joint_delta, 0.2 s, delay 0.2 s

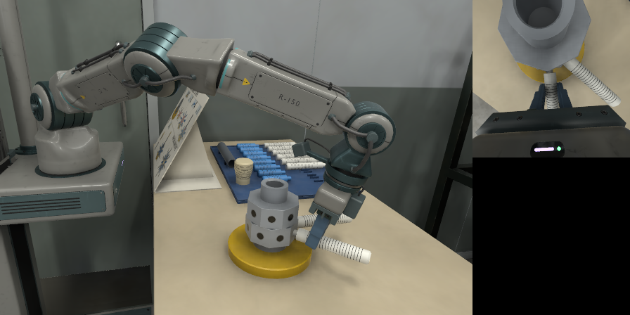R joints 54 67 38 51 -31 84 -160, 553 -402 65, -17 17 -97, 71 71 0, 23. Torso joints 554. Base. Camera 273 -850 391, 25 91 -33, 97 -25 4

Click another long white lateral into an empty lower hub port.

R514479503551504476514478 B500500500
